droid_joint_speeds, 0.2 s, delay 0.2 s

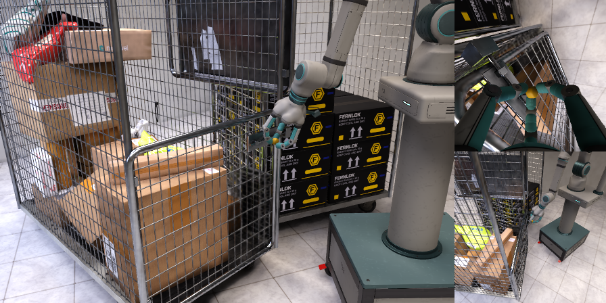R joints 3 0 62 102 -111 18 29, 507 -88 683, 34 -31 -89, 28 93 -22, 18, tips 0 -15 176, 17 14 176, -15 11 177. Camera 666 1256 1138, 1 -94 -35, -100 -1 -2

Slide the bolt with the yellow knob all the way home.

[0.09, -0.10, 0.07, 0.03, -0.11, -0.02, 0.02, 0.99, 0.000, 0.000, 0.000, 0.000, 0.000, 0.000, 0.000, 0.000, 0.000]
